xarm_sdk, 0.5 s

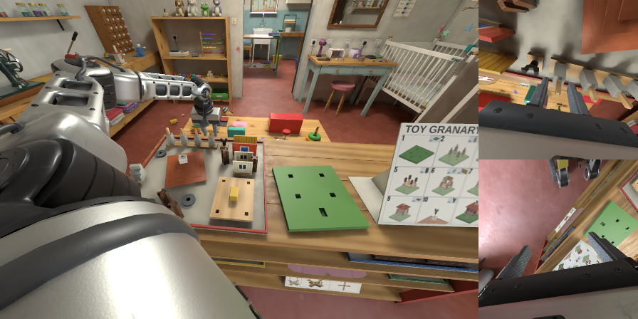R 343 -212 385, 0 0 -100, 0 100 0, 110. L 447 559 84, 17 13 -98, -62 79 0, 36. Base. Head 43 43. Camera 100 57 479, 53 50 -68, 69 -73 0
right.set_servo_cartesian([343.3, -211.7, 385.1, -180.0, 0.0, -180.0])
right.set_gripper_position(850)
left.set_servo_cartesian([447.3, 558.7, 84.0, -179.7, 12.2, -141.7])
left.set_gripper_position(280)
base.move(0.0, 0.0, 0.0)
head.move(43.3, 42.9)

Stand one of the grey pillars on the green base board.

right.set_servo_cartesian([343.2, -211.8, 385.0, -180.0, 0.0, -180.0])
left.set_servo_cartesian([447.3, 558.5, 83.7, -179.7, 11.7, -141.7])
left.set_gripper_position(2)
base.move(-0.1, -0.1, 0.0)
head.move(43.2, 43.0)
